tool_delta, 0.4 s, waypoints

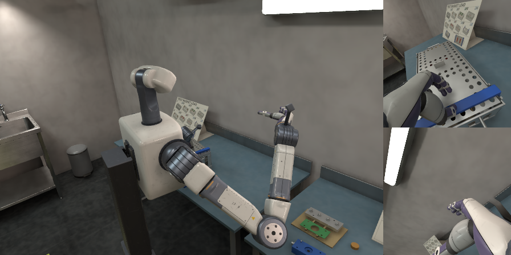R 300 439 1082, -44 -6 89, 89 13 45, 96, tips 15 -12 123, 21 106 124, 4 106 125, -13 107 122, -28 104 102. L -76 855 1553, 29 95 14, 47 -1 -88, 28, tips 19 -27 123, 24 -70 126, 6 -70 125, -10 -40 66, -22 -39 59. Base. Camera 1013, -4 41 91, 100 9 0

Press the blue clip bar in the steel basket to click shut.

R499507506500499501500 L503497500501497500506t491506502i500500500m500500500r500500500l500500500 B500500500
